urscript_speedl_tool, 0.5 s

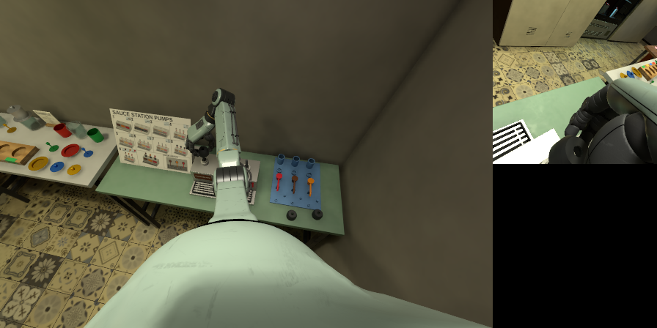R -193 724 564, 1 100 -1, -95 1 -31, 39, tips 20 28 149, 31 86 150, 8 86 150, -13 52 68. Base. Head -8 56. Camera 945, 0 83 56, 100 0 0

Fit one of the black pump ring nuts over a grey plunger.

speedl(in_tool([-0.016, 0.013, -0.001, 0.00, 0.00, -0.06]), a=5)
rq_move(202)
set_thumb([0.000, -0.004, 0.000])
set_index([0.000, 0.004, 0.001])
set_middle([0.000, 0.002, 0.000])
set_ring([0.000, 0.000, 0.000])
set_base([0.000, 0.000, 0.000])
set_head([0.00, 0.00])
